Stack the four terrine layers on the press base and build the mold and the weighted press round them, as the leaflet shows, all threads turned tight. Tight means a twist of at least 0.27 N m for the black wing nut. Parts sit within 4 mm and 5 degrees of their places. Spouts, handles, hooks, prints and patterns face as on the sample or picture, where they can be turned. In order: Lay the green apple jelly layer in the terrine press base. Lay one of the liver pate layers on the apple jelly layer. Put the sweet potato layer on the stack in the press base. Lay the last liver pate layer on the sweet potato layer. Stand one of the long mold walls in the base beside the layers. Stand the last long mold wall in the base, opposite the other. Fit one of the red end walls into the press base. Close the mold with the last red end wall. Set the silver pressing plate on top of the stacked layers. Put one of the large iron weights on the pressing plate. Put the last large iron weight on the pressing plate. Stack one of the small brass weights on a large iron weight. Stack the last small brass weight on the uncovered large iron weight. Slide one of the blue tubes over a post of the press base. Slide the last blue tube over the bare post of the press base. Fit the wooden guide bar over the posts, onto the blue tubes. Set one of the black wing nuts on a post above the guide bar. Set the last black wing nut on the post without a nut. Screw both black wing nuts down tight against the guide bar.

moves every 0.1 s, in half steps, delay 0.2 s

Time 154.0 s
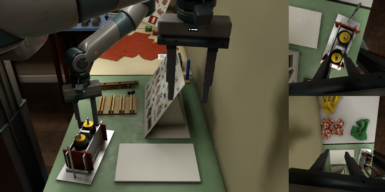C533 R523579371500600500402500518060e448521332 L445661448501600497406500466047e495558508

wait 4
L498498504
hold
hold
hold
L498476502
L498452504
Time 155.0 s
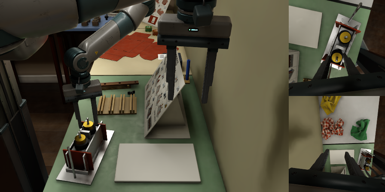C533 R523579371500600500402500518060e448521332 L445660448501600497406500466047e495558508

L505420514500502500500
L511408532500506500500
L531428565500508500500
L548460596502508500500
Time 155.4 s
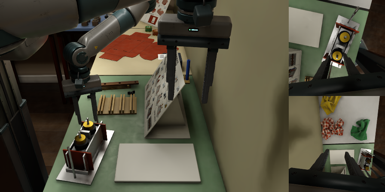C533 R523579371500600500402500518060e448521332 L446650450502600497405500467047e497550511

L559486618502508500500e520458631
L563494625502510502486
L563494627502510500500
L561496626502510500500
